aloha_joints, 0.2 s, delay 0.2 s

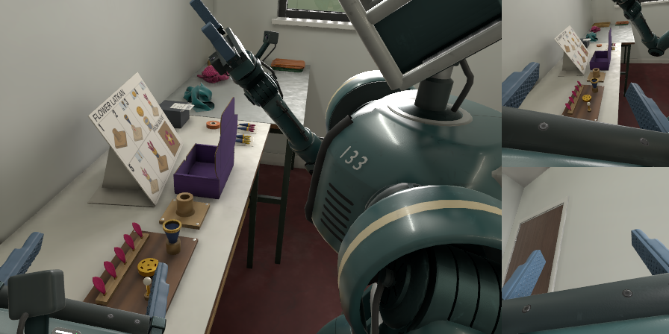R joints 10 44 12 139 -29 2 -100, 385 -239 530, 50 45 74, 41 -88 25, 110. L joints 15 39 25 119 -58 84 -56, 372 237 363, 23 -97 -7, -92 -19 -33, 110. Torso joints 396. Base. Camera 198 504 632, 10 -87 -47, -99 -14 5
[0.270, 0.676, 0.429, 2.071, -1.015, 1.473, -0.969, 1.00, 0.179, 0.761, 0.212, 2.424, -0.512, 0.031, -1.753, 1.00, 0.396, 0.000, 0.000, 0.000]

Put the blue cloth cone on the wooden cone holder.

[0.274, 0.678, 0.428, 2.071, -1.014, 1.472, -0.966, 1.00, 0.292, 0.807, -0.061, 2.462, -0.299, -0.415, -2.012, 1.00, 0.395, 0.000, 0.000, 0.000]
